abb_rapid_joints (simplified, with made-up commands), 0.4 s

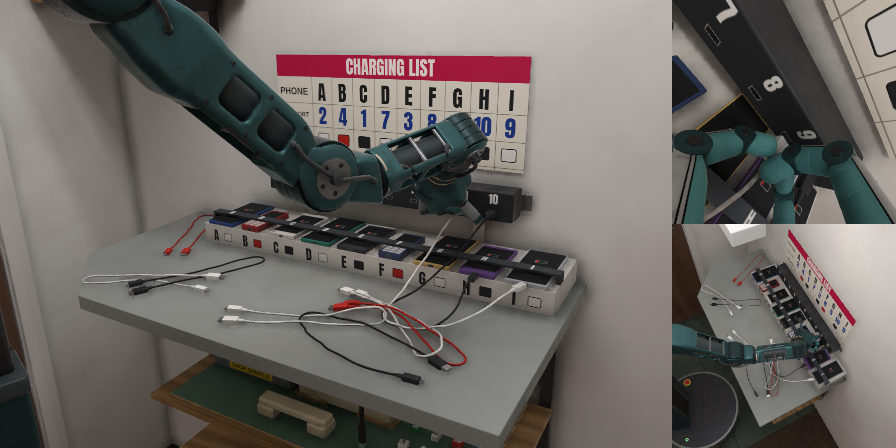R joints 2 38 60 44 -84 24, 721 91 138, 77 26 -58, 55 -74 39, 14, tips 0 -16 138, -10 -6 124, -15 9 138. Torso joints 756. Base. Camera -127 -645 491, 57 76 -33, 79 -61 -3
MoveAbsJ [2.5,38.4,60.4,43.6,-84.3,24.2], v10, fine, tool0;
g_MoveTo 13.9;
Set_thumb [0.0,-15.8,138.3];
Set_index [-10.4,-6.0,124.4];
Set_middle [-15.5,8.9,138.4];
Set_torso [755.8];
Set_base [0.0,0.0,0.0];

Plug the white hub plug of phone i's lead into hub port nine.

MoveAbsJ [2.1,40.3,56.6,43.7,-82.5,23.1], v40, fine, tool0;
g_MoveTo 0.0;
Set_thumb [0.0,1.7,124.8];
Set_index [-11.4,-7.0,122.4];
Set_middle [7.5,-5.0,117.4];
